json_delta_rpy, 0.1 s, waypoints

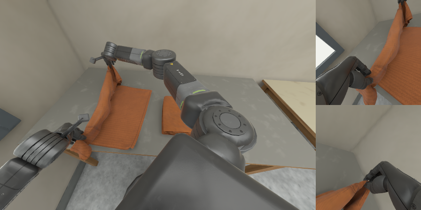R 760 -383 181, 30 -19 -94, 93 -17 33, 0, tips 15 40 124, 22 52 126, 3 47 125, -13 46 122, -28 49 109. L 439 -8 116, 4 -20 -98, -100 -2 -4, 0, tips 14 -38 125, 21 -51 126, 4 -51 126, -12 -47 122, -27 -49 109. Base. Head -50 48. Camera 65 -62 575, 40 -51 -76, -77 -64 3

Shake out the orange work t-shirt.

{"right": {"position": {"x": -5.7, "y": -5.2, "z": -17.8}, "rotation": {"roll": -0.1, "pitch": -2.2, "yaw": 1.9}, "thumb": {"thumb_x": 3.8, "thumb_y": 30.6, "thumb_z": -15.0}, "index": {"index_x": -2.7, "index_y": -19.5, "index_z": -9.1}, "middle": {"middle_x": 1.6, "middle_y": -7.9, "middle_z": -3.8}, "ring": {"ring_x": 0.0, "ring_y": 0.9, "ring_z": 0.0}, "little": {"little_x": 0.0, "little_y": 0.7, "little_z": -0.1}}, "left": {"position": {"x": -9.6, "y": -9.4, "z": -18.9}, "rotation": {"roll": -1.2, "pitch": -1.0, "yaw": -1.1}, "thumb": {"thumb_x": 4.5, "thumb_y": -31.9, "thumb_z": -14.9}, "index": {"index_x": -2.2, "index_y": 19.3, "index_z": -8.6}, "middle": {"middle_x": 0.6, "middle_y": 8.9, "middle_z": -4.5}, "little": {"little_x": -0.7, "little_y": -0.2, "little_z": -0.1}}, "base": {"forward": -0.3, "left": -0.2, "turn_left": 0.0}}
